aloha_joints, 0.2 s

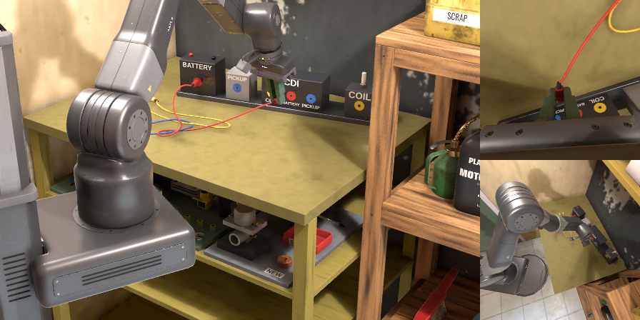R joints -38 51 77 -6 36 21, 599 319 82, 26 12 -96, -36 93 2, 12. Torso joints 480. Base. Camera -347 -1293 811, 42 80 -43, 89 -46 -1
[-0.660, 0.883, 1.348, -0.107, 0.631, 0.374, 0.11, 0.480, 0.000, 0.000, 0.000]

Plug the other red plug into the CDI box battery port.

[-0.658, 0.919, 1.288, -0.093, 0.647, 0.225, 0.00, 0.480, 0.000, 0.000, 0.000]
